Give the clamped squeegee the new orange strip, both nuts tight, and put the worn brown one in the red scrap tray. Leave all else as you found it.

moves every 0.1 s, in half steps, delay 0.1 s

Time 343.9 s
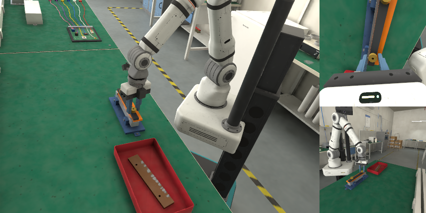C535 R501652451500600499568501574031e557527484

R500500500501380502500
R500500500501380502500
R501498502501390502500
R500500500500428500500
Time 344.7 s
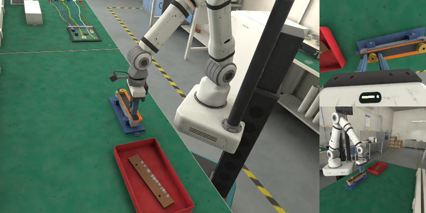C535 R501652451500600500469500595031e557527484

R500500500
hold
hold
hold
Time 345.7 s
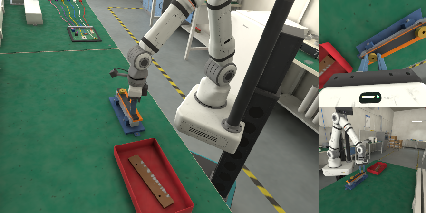C535 R501652451500600500510500600024e557527484

R500500500497618499500
R500500500497618499500
R500500500498620501500
R500500500500620500500
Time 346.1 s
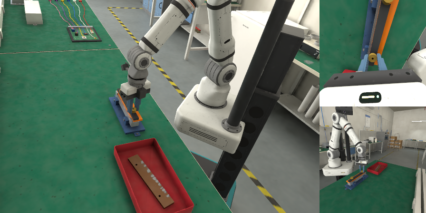C535 R501652451500600500580500560024e557527484

R500500500499620498500
R500500500497620499500
R500500500497620499500
R500500500500618500500
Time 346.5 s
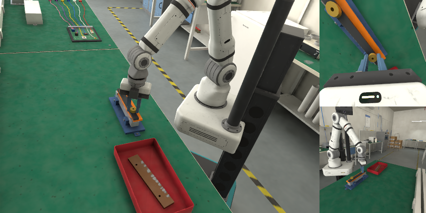C535 R501652451500600500598500480024e557527484

R500500500499618498500
R500500500499620498500
R500500500499620498500
R500500500499620498500
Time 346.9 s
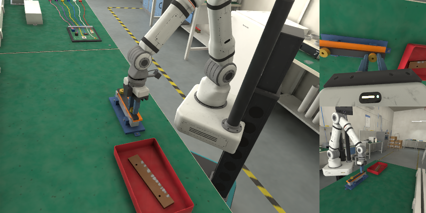C535 R501652451500600500551500414024e557527484

R500500500497620499500
R500500500497618499500
R500500500497618499500
R500500500497620499500
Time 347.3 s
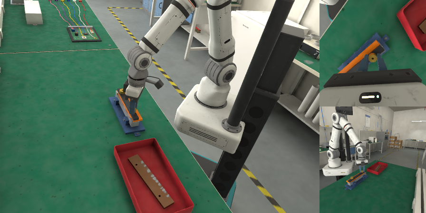C535 R501652451500600500471500404024e557527484

R500500500497620499500
R500500500497620499500
R500500500497620499500
R500500500498620501500
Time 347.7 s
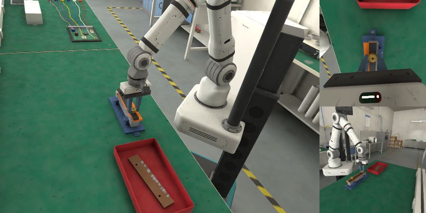C535 R501652451500600500409500458024e557527484

R500500500500618500500
R500500500500618500500
R500500500500618500500
R500500500497612499510
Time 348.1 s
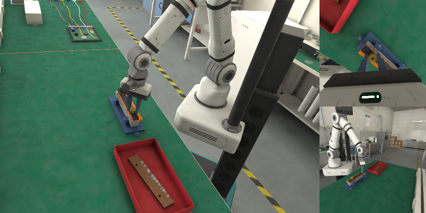C535 R501652451500600500408500539024e557527484

R500500500497574499507
hold
hold
R500500500500500500500
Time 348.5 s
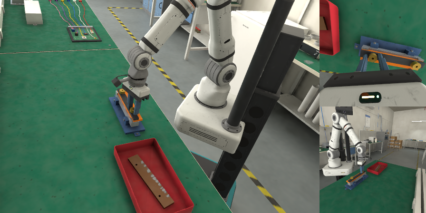C535 R501652451500600499432500574031e557527484

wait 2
R500500500502454499500
R500500500503406501500
R500500500501382502500
R500498500501382502500
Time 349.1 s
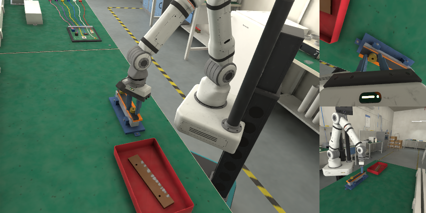C535 R501652451500600500409500541031e557527483

R500498500500382500500
R500500500500380500500
R500500500500380500500
R501500502501380502500
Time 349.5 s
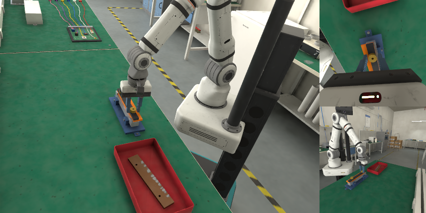C535 R501652451500600500409500460031e557527484

R500500500501380502500
R500500500501382502500
R500500500502382499500
R500500500502380499500
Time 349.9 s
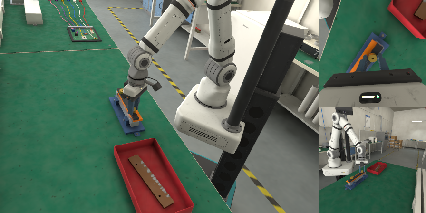C535 R501652451499600500468499405031e557527484

R500500500501380502500
R500500500501382502500
R502498499501382502500
R500500500500380500500
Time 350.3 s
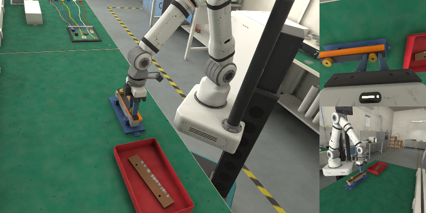C535 R501652451500600500549500413031e557527484

R500500500500380500500
R501500502501380502500
R500500500501382502500
R500500500501382502500
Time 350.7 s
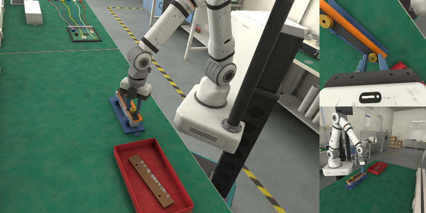C535 R501652451500600499598500479031e557527484

R500500500503380501500
R500498500501380502500
R500498500501380502500
R500500500501382502500
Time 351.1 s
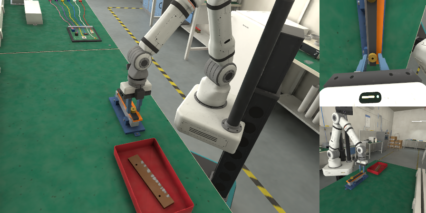C535 R501652451500600500581500558031e557527484

R500500500501382502500
R500500500500382500500
R500500500500380500500
R500500500501388502500
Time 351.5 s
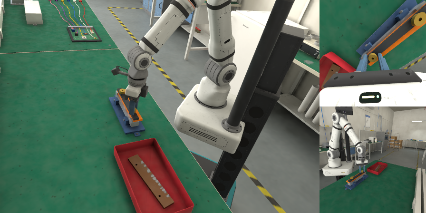C535 R501652451500600499512501599031e557527484

R500500500501426502500
hold
hold
R500500500500500500469
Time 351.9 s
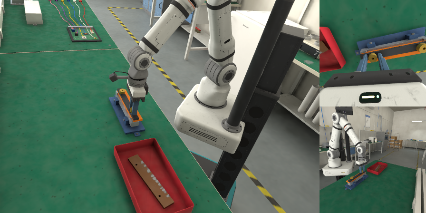C535 R501652451500600500469500595031e557527484

hold
hold
hold
hold
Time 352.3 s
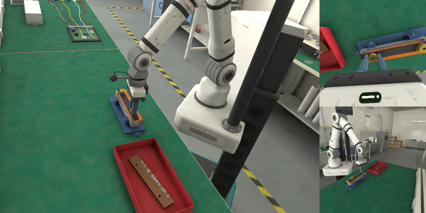C535 R501652451500600500469500595024e557527484

hold
R500498500500548500500
R500500500499594498500
R500500500499618498500
R500498500499618498500
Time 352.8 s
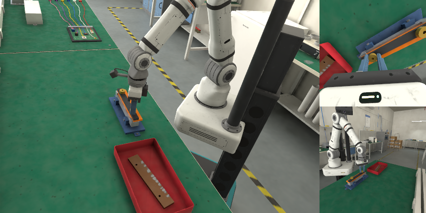C535 R501652451500600500509500600024e557527484

R500498500497618499500
R500500500497620499500
R500500500497620499500
R500500500500620500500
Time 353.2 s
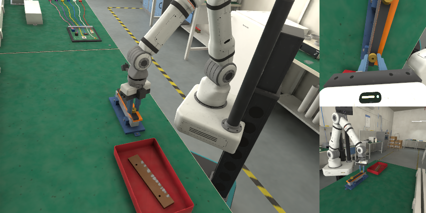C535 R501652451500600500580500560024e557527484

R500500500500618500500
R500500500500618500500
R500500500497620499500
R500500500497620499500
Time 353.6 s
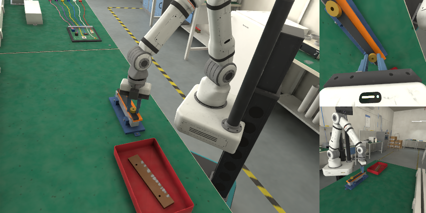C535 R501652451500600500598500481024e557527483

R500500500497620499500
R500500500499620498500
R500500500499620498500
R500500500499618498500
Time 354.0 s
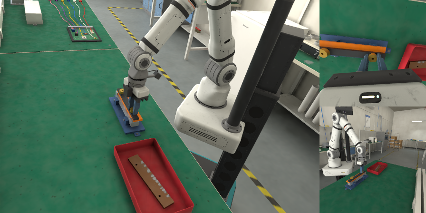C535 R501652451500600500551500414024e557527484

R500500500499618498500
R500500500497620499500
R500500500497620499500
R500500500497620499500
